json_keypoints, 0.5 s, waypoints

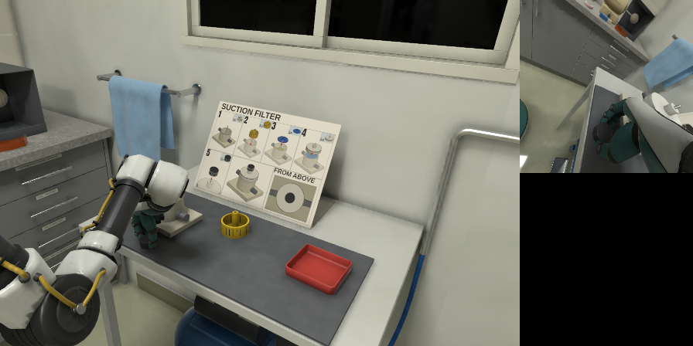R 446 -249 30, 0 0 -100, 62 79 0, 28, tips 16 25 124, 24 68 126, 6 67 125, -10 43 55, -22 42 51. Base. Camera -234 -650 568, 89 17 -42, 20 -98 4
{"arm": {"points": [446.6, -249.2, 150.1, 431.5, -267.5, 30.1, 460.9, -230.0, 30.1], "thumb": [15.9, 25.2, 124.2], "index": [23.9, 68.5, 125.6], "middle": [6.3, 67.4, 125.1], "ring": [-10.0, 43.4, 55.4], "little": [-21.9, 41.9, 50.8]}, "base": [0.0, 0.0, 0.000]}

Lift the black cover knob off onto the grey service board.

{"arm": {"points": [447.0, -249.9, 142.9, 436.8, -262.5, 22.9, 456.8, -237.0, 22.9], "thumb": [17.0, 35.3, 122.1], "index": [22.7, 60.5, 123.6], "middle": [6.3, 64.1, 123.9], "ring": [-10.1, 43.7, 55.2], "little": [-21.3, 41.5, 51.3]}}
